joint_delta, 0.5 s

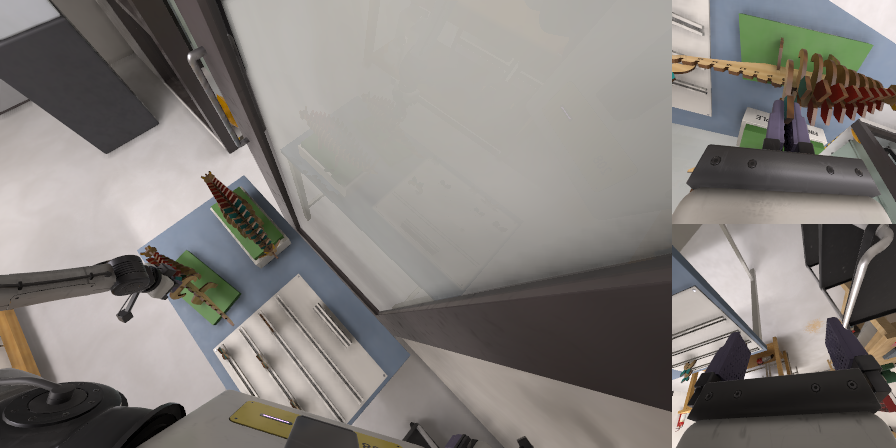R joints -66 21 19 133 -149 87 -139, -23 -370 244, -30 7 -95, -62 -77 14, 94. L joints 13 90 -76 111 54 -33 19, 194 521 229, 0 0 -100, 37 93 0, 6. Torso joints 743. Camera 215 13 980, 36 9 -93, 24 -97 0

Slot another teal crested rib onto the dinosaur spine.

L496487498489488503509494
